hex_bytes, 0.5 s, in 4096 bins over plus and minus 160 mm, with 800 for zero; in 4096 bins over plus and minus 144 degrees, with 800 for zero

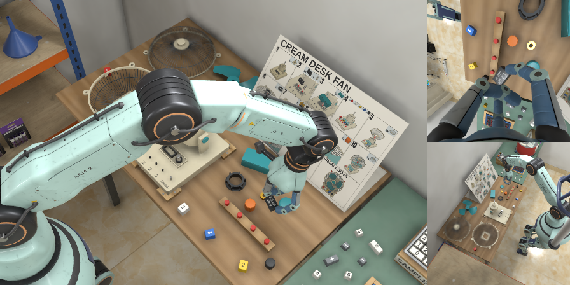R 139 1044 571, -30 95 -10, 90 32 31, 39, tips 0 28 103, 20 10 144, -28 14 146. Base. Camera 1168, 0 81 58, 100 0 0

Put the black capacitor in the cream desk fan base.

76283E6D471E7EB78ED45800800800800800800800800800800800800
